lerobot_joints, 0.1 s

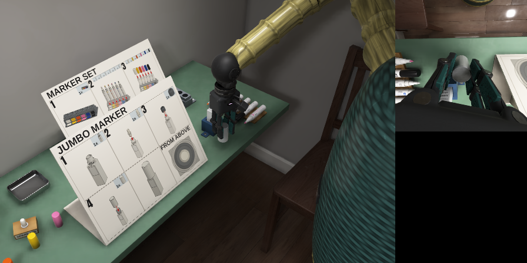R joints 127 74 30 130 -98 -66 91, 508 -394 74, -1 0 -100, 63 78 0, 31. Torso joints 690. Camera 250 576 933, 25 -71 -66, -94 -34 0
{"j1.pos": 127.3, "j2.pos": 74.1, "j3.pos": 29.8, "j4.pos": 130.1, "j5.pos": -98.0, "j6.pos": -65.8, "j7.pos": 91.3, "grip.pos": 27, "t1.pos": 689.7}

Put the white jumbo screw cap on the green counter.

{"j1.pos": 125.1, "j2.pos": 73.4, "j3.pos": 29.0, "j4.pos": 129.6, "j5.pos": -100.3, "j6.pos": -62.9, "j7.pos": 92.8, "grip.pos": 0, "t1.pos": 689.8}
